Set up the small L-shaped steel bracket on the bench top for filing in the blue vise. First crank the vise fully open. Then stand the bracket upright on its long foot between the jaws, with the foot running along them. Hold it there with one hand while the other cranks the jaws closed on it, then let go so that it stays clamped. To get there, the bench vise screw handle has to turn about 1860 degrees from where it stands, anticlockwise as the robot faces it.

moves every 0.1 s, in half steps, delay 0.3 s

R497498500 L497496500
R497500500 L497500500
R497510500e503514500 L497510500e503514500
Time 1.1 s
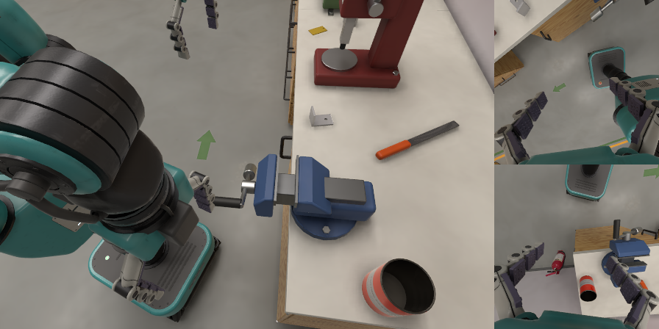C557 R472591275500600500544500590116e370504292 L468587392500600500455500410116e365502373

R496526499e503530500 L496526499e501530501
R496544499e503548500 L496544499e501546501
R496558499e504556498 L497558497e504554501
R499564499e506558500 L499564499e506556503
R499560499e506558500 L499560499e504556501
R499558499e504558498 L497558500e504556501
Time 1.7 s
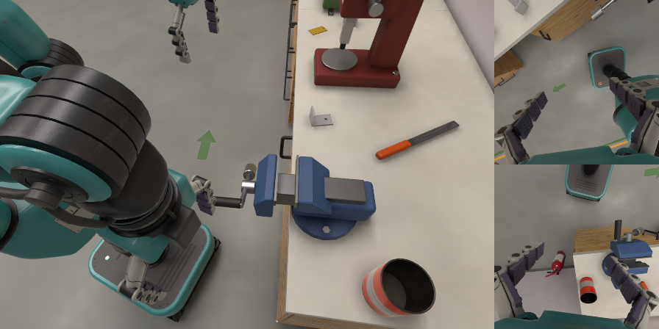C557 R472595275500600500544500590116e370508292 L468591392500600500455500410116e365505373

R497554500e503558500 L497554500e501556501
R496554499e503558500 L496554499e501556501
R497552500e501556499 L496550499e501556501
R497552500e503556500 L497552500e501554501
R497552500e503556500 L497552500e501554501
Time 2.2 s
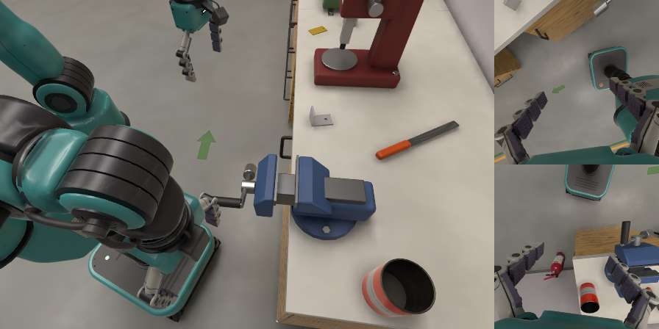C557 R472608275500600500544500590116e370519292 L468604392500600500455500410116e366516373

R497552500e503556500 L497552500e503554500
R497550500e501556499 L497550500e501556501
R497544500e500556500 L497544500e500556500
R496534499e497552500 L497534500e497552500
L496520499
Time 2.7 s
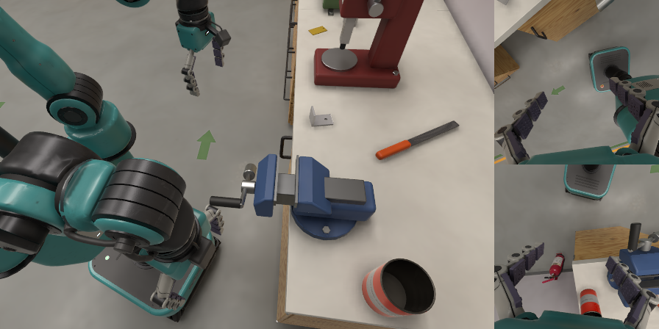C557 R472619275500600500544500590116e370530292 L468615392500600500455500410116e366528373

hold
R499500499
L499498499
hold
hold
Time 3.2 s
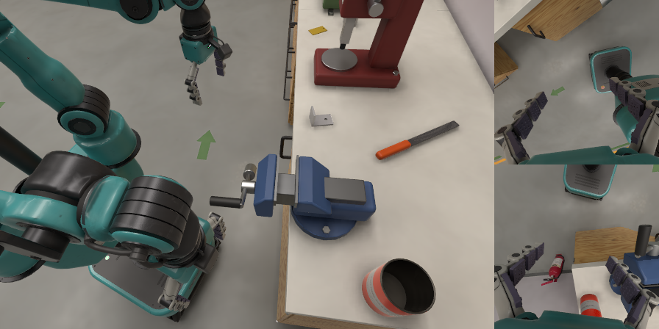C557 R472625275500600500544500590116e369539292 L468622392500600500456500410116e365537373

hold
R490494523504496490500 L519500503500508500500
R483490549507492480492 L546504506500518500500
R476486578511486470500 L580506510500530500500
R474484595515482462471 L604508513500538500500
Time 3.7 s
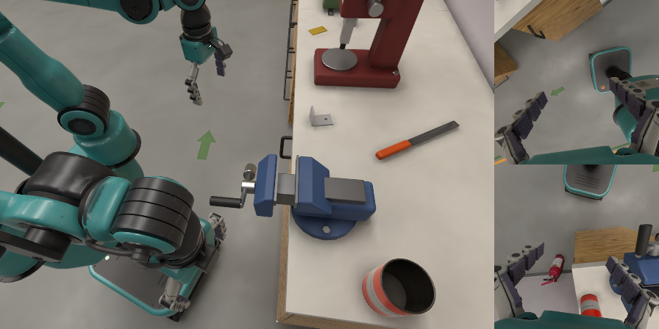C557 R473626275500600500544500590116e370539292 L468622392500600500455500410116e365536373

R473484605518480459500 L621510515500542497500
R473486608519480458466 L630512514500546497483
R476492610518480457500 L630512514500546497500
R482502607518480457485 L630512514501546499468
R495518589516482461500 L630512514501546499500
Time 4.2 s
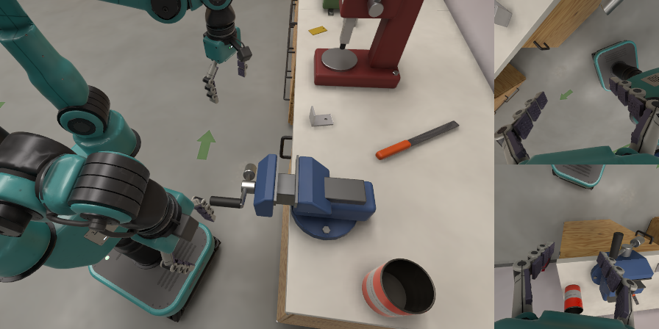C557 R469624289518598508535486593085e354536295 L483624394499600500439499421116e382535376

R506530565515484468500 L632510514500546497482
R510526536510490480500 L632510514500548497500
R507514517 L632512514500548497481
L630518514500548497500
L624524515500546497488
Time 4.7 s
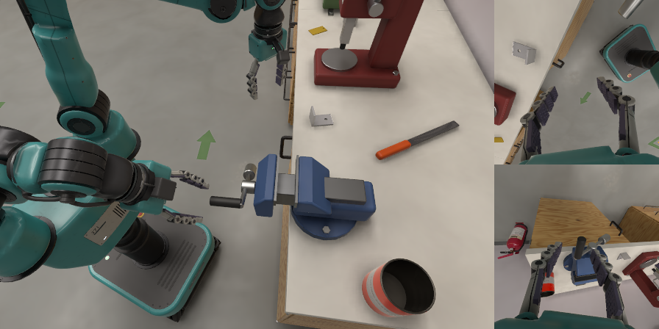C557 R467626309543588522516469594059e340535297 L510627397499600500417499444072e408539380

L615538512500546497500
L603552512501544499500
L571558508501536499500
L539556505501528499500
L513538501500516497500
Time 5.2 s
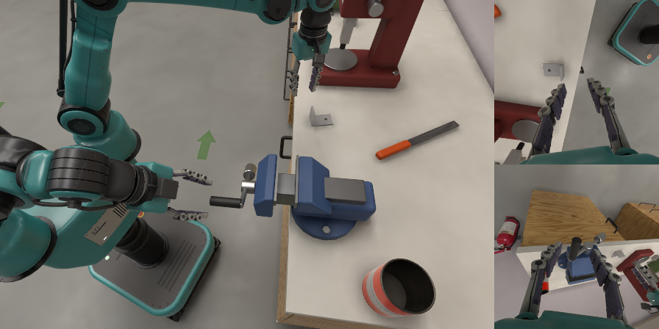C557 R468628311546585525512466593059e340535297 L537632400500600500403499475044e432551384

hold
hold
hold
L497496500500500500500
hold
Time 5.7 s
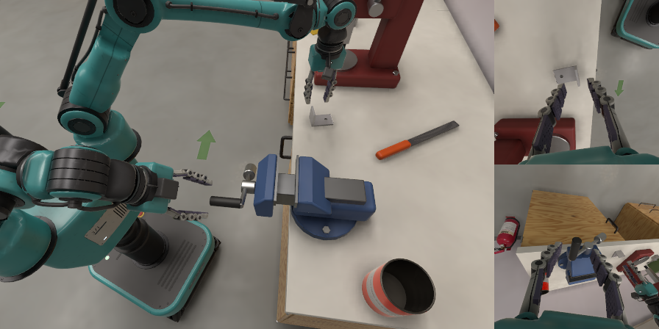C557 R468628311546585525513466593059e340535297 L546642401500600500400500493044e442558385

hold
R496496499
R494494497 L496492499
L494492497
hold
R496496499
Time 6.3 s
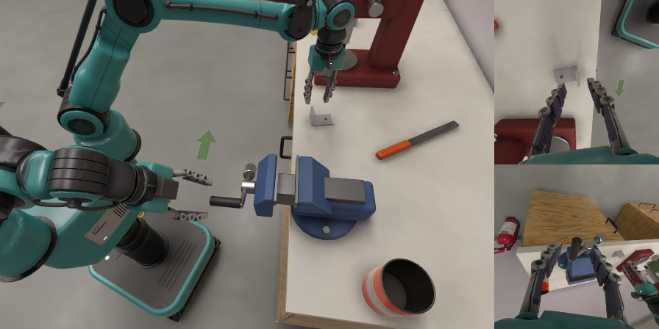C557 R468628311546585525513466593059e340535297 L546642401500600500400500493044e442559385

hold
hold
R507516507500500500494 L497518500500500500496
R518536513500500500487 L494540500500502500492
R531558520 L494562500
R538566521500500500483 L494572500500500500492
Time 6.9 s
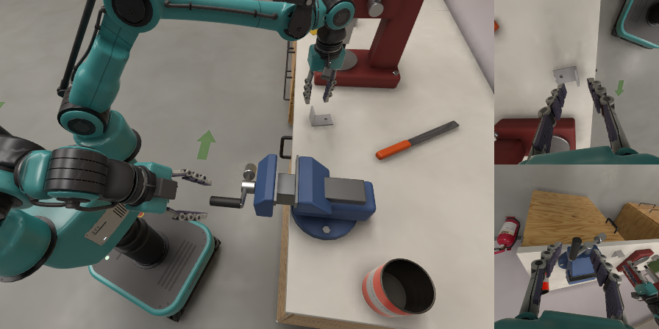C557 R468627311546585525513466593059e340535297 L546642401500600500400500493044e442558385

R534562519 L496564499
R525548517 L494552497
R513530509 L496530499
L496514499
R500502500
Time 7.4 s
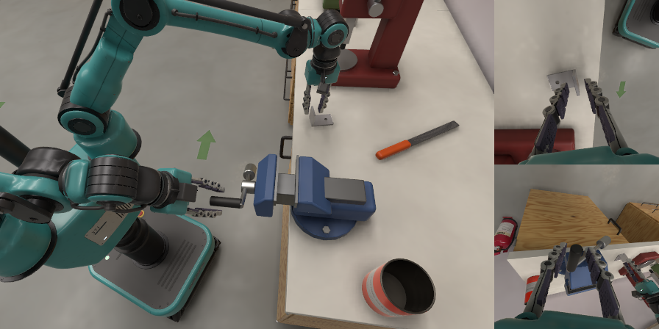C557 R474639315546585525513466593041e352535297 L545655401500600500400500493033e444560386

R497498500500500500477 L496498499500500500466
R497496500
hold
hold
hold
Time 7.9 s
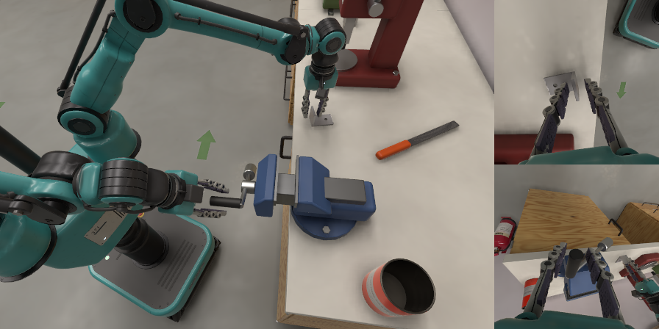C557 R476642316546585525513466593039e357536297 L545658401500600500400500493029e445561386

hold
R497496500501498499496
hold
R499494501 L497492500
R499476510500500500500 L497478500
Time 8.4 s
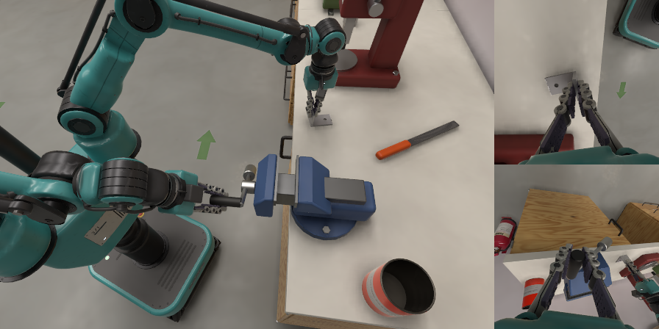C557 R476642316546585525513466593021e357536297 L545658401500600500400500493005e445561386

R500454524 L497460500
R503436556 L497438500
R507432587501500499507 L496424499
R510456614503500497506 L496422499
R511494628 L499434499
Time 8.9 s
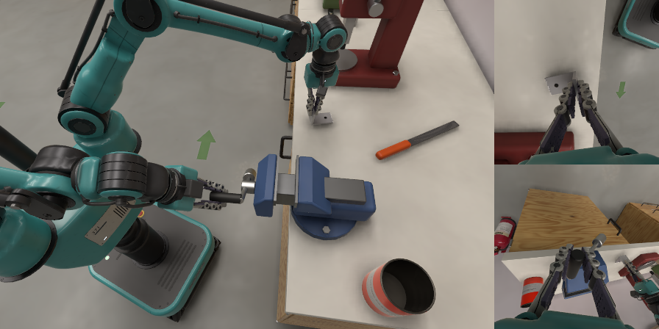C557 R476639318545586525513466593021e355536297 L545655401500600500400500493005e444561386

R511538625 L499456499
R509572613
R506600589
R502620564
R499632531
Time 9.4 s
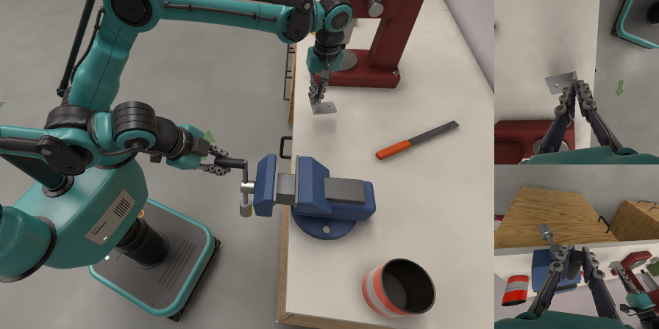C557 R478636340546585524513467593020e357536300 L545643401500600500400500493005e441558385

R494636500
R490630464 L497494497
R486618431
R482588398
R479550374
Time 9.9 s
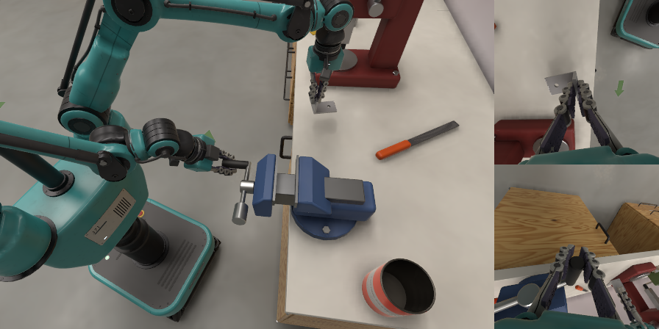C557 R479661350547585525512466593019e375542308 L545643401500600500400500493005e441558385

R477500364
R476454365
R478414384
R482390406
R488372435
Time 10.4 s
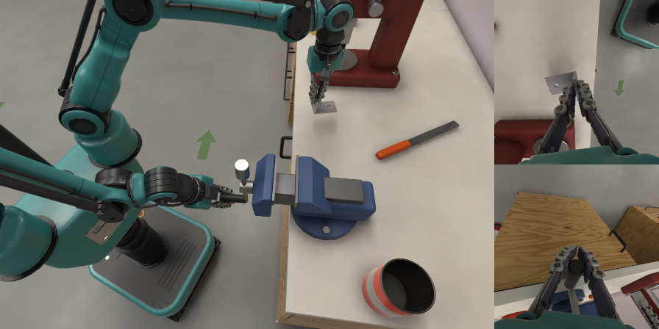C557 R477674330546585526512465593019e386547305 L545643401500600500400500493005e441558385

R491362462
R496356496
R499358526 L497496500
R503374562
R506398592 L497494497
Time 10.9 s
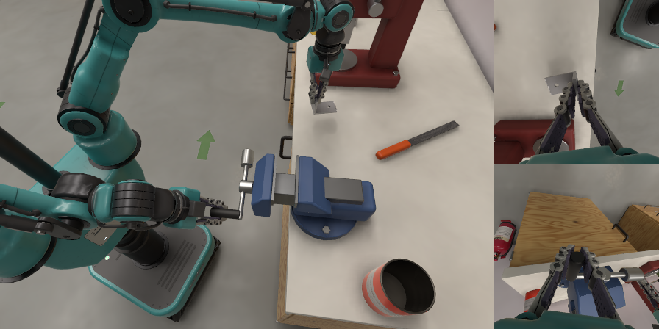C557 R474653313545585525513466593020e366538297 L545643401500600500400500493005e441558385

R509436616
R511478628
R511522628
R511560620
R507592597
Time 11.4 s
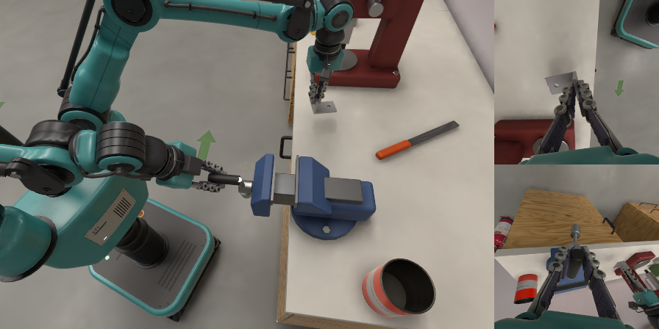C557 R476633328546586524513467593021e352535298 L545643401500600500400500493005e441558385

R502614572 L499496499
R499630540
R495636509 L498494496
R492632474
R487622443
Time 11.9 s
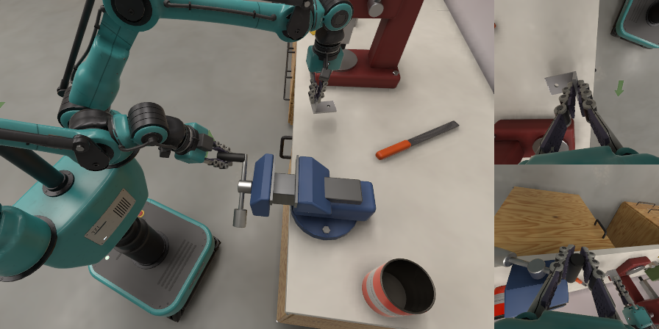C557 R478648349547585525512466593020e365538304 L545643401500600500400500493005e441558385

R484596410
R478564384
R479514368499500501500
R477468364
R479426379
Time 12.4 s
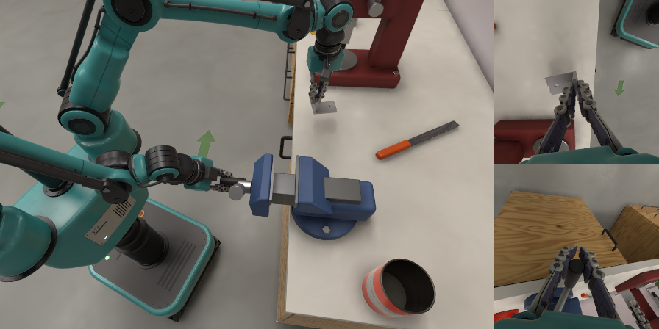C557 R477673342547585526512465593018e384546309 L545643401500600500400500493005e441558385

R482396398
R486374429
R490362454
R494356486
R498356517
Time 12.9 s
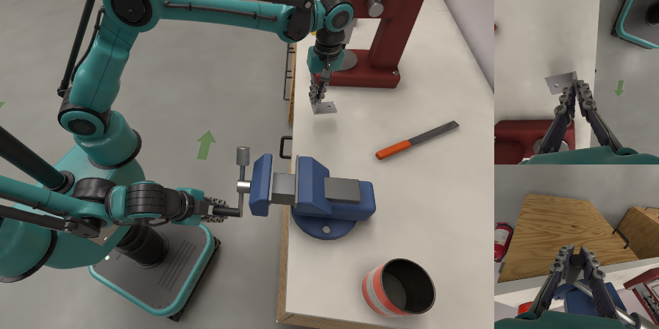C557 R473665318545585526512466593020e377542299 L545643400500600500400500493005e441558385

R503372554
R506394580
R506430589
R506460580
R502482555
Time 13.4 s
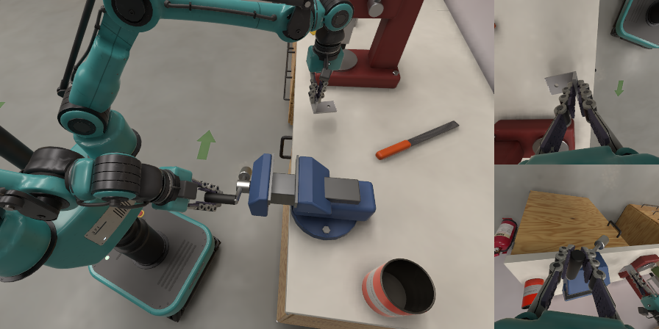C557 R473639318545586524513467594020e354535297 L545643401500600500400500493005e441558385

hold
hold
hold
hold
R496492502
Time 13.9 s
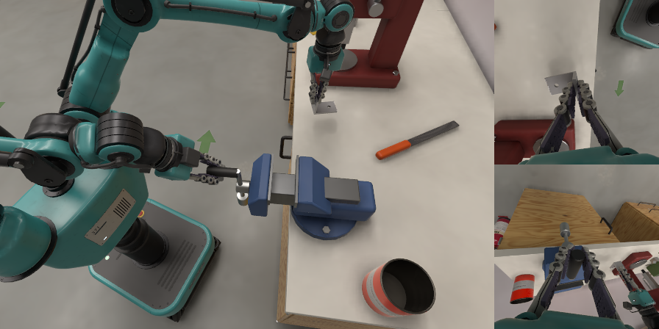C557 R474633330546586524513467593021e351535298 L545643401500600500400500493005e441558385

hold
hold
L496494502
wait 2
R498494523
R501500547
R506522578
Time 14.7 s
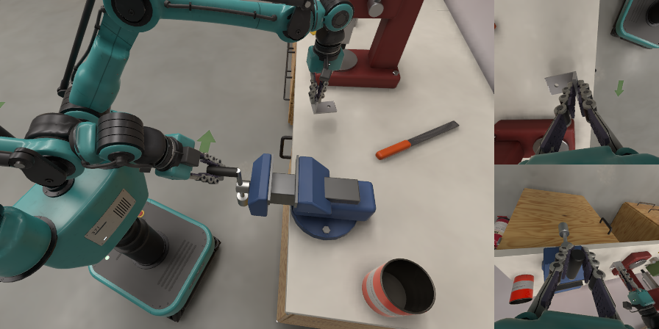C557 R474633331546585525513466593020e351535298 L545643401500600500400500493005e441558385

R506548595
R506580592
R503606578
R501624550
R497634519
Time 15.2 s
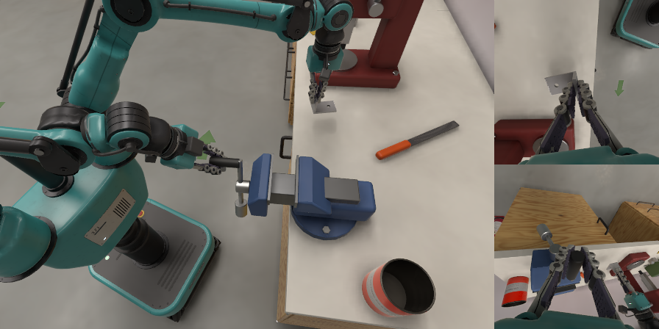C557 R475636340546585524513466593020e356536300 L545643401500600500400500493005e441558385

R493634483
R487628451
R483606417
R480576388
R479526368
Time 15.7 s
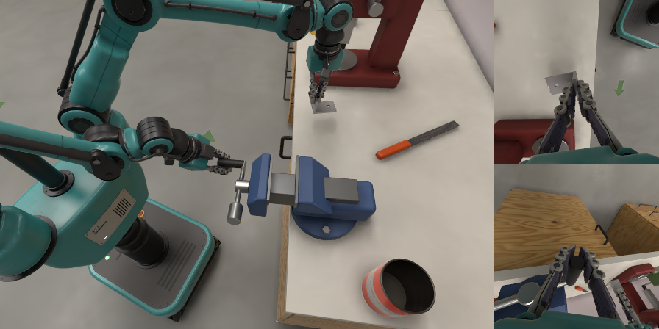C557 R476660350547585525512466593019e375542308 L545643401500600500400500493005e441558385

R477478361
R479434374
R480402391
R484380422
R489366447
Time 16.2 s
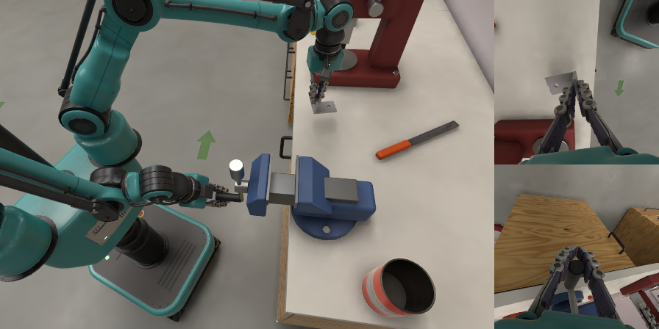C557 R473675331546585525512466593019e384546304 L545643401500600500400500493005e441558385

R493356478
R496354507
R501364544 L497496500
R505380575
R508416604
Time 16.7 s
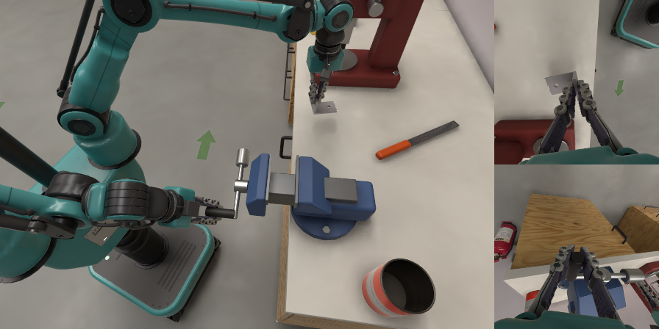C557 R471653314545586525513466593020e362537297 L545643401500600500400500493005e441558385

R511454625 L496492496
R511500631
R511542628
R509578610 L499496501
R505604585
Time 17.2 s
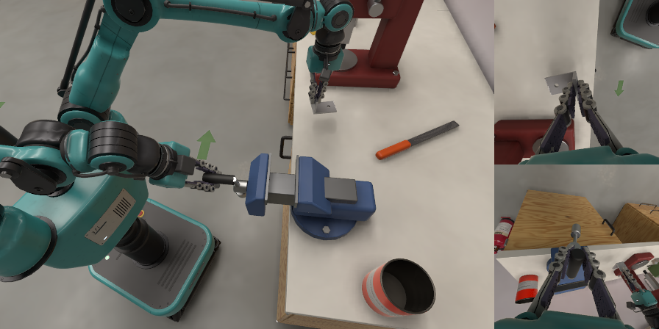C557 R472633328546586524513467594021e349535298 L545643401500600500400500493005e441558385

R502622555
R497632527
R492634490
R488630460 L497494497
R485612424
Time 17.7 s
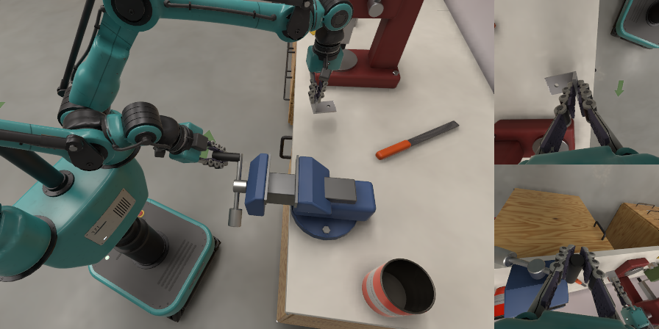C557 R475648350547585524512466593020e365538305 L545643401500600500400500493005e441558385

R480584393
R478536372
R477490364
R478442372
R480408388
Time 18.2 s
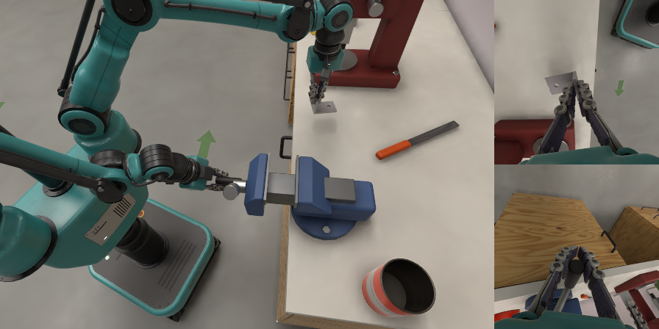C557 R473673342547585525512466593018e383545308 L545643401500600500400500493005e441558385

R486382414
R488368441
R493358472
R496354502
R502360537 L497494500
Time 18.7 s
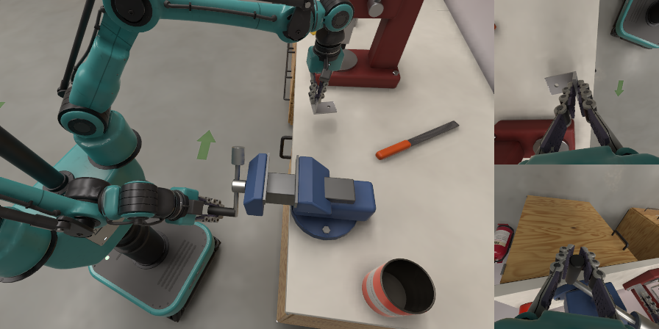C557 R470665318545586525512466593020e372540298 L545643401500600500400500493005e441558385

R505376566 L497490497
R508406596 L494472486
R511444620 L489450479
R511490631 L484422470501494499500
R510532630 L481404464501484499500
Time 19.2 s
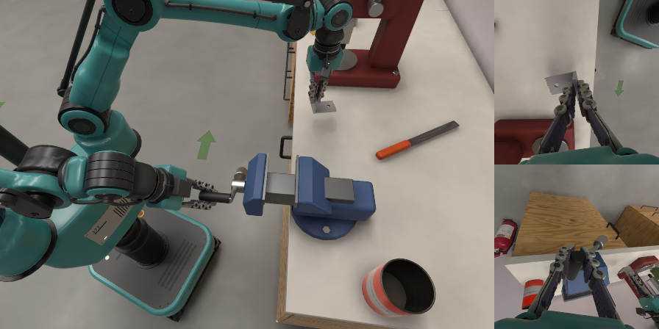C557 R470639319545586524512467594020e349535297 L545643402500600500400500493005e441558386

R507570614 L481396461500470500500
R506598592 L479396457499460499500
R502620564 L476404449499454499500
R499630534 L471412436499452499500
R494634497 L465424423500450500500
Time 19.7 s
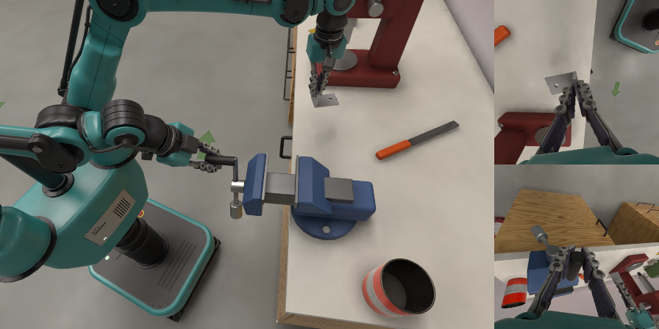C557 R473638343546585524513467593020e355536300 L543629396500600500401500486005e437554383

R490632467 L461438414500450500500
R485616427 L458456406500450500500
R480590396 L457472402500452500500
R478544372 L454484399500452500500
R476500363 L454492399500450500500
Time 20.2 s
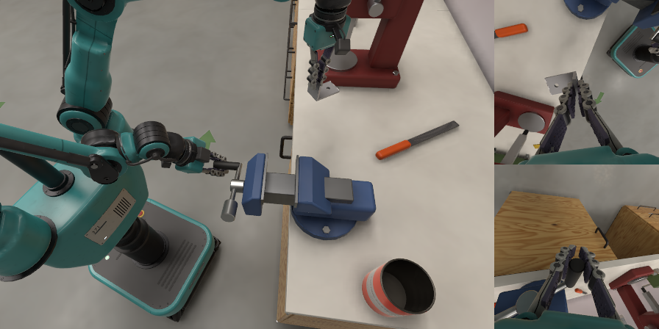C557 R473664350547585525512466593019e375542309 L537613384500600500411500454005e430548378

R477452367 L451494399500450500500
R480416382 L451496399499450499500
R482388409 L451496399499450499500
R487370434 L454496402497450500500
R490360467 L454496402499450501500
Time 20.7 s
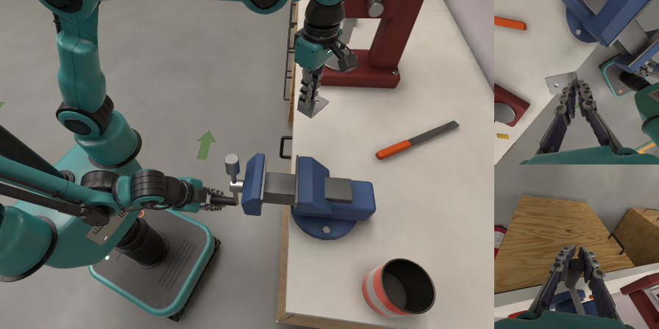C557 R470673328546585526512466593019e381544302 L529610364500600501432501427005e421544373

R494356495 L454496402499452501500
R499362531 L455496400500452500500
R503376559 L455496400500452500500
R506408580 L453496396500460500500
R507440587 L453496396500470500500
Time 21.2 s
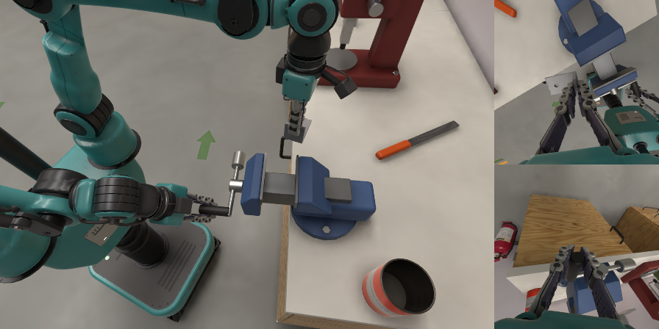C557 R468650314545586525512466593020e356536297 L520611343500600500461500408005e415541368

R507468579 L458496409
R505486563 L467496430
R501496541 L478496459
hold
hold
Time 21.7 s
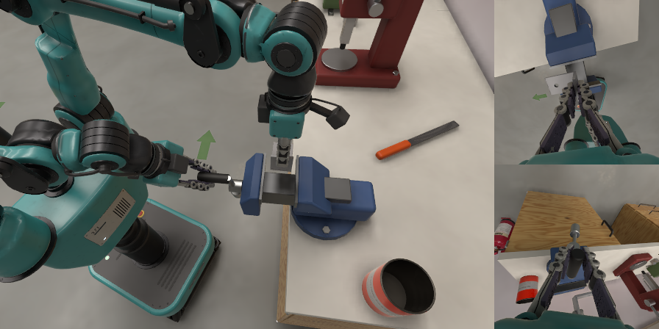C557 R469633328546586524513467593021e346535297 L511611323500600501485501401005e412541364

hold
L497494503
hold
hold
hold
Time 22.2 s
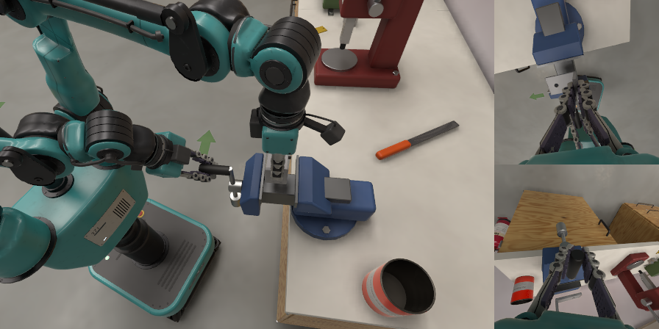C557 R470633332546585525513466593021e347535297 L509611317500600501486501401005e411541363

L499496504
L500496506
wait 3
R497494506 L504518501
R496494502 L511540499
R497494500 L514562499
L514566499
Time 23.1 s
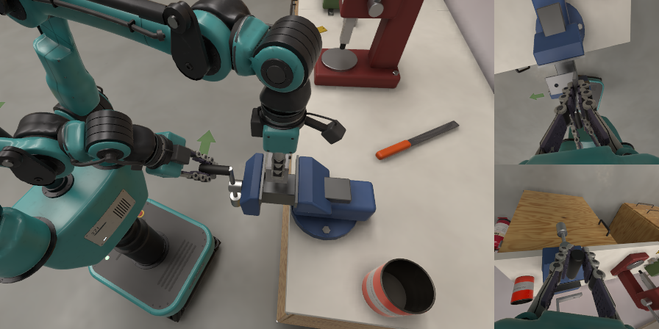C557 R470633332546585525513466593021e347535298 L509611318500600500486500401005e412541363

L508560500
R497494497 L506548500
R493492478 L507528498
R492492452 L511514497
R489514417 L511502497
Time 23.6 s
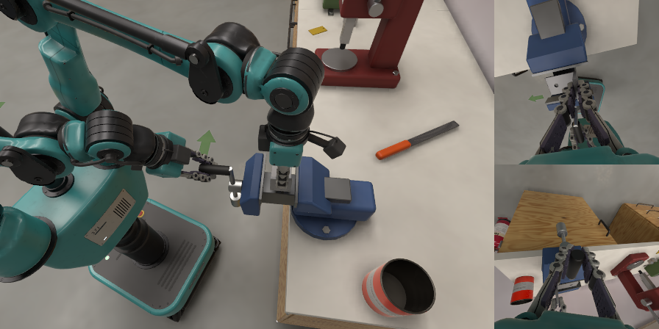C557 R470633332546585525513466593020e347535298 L512622318500600500486500401005e415543361

R486544396 L504496496501498499500
R486582402 L500494497
R489612426
R494630465 L499496499500500500500
R499638499
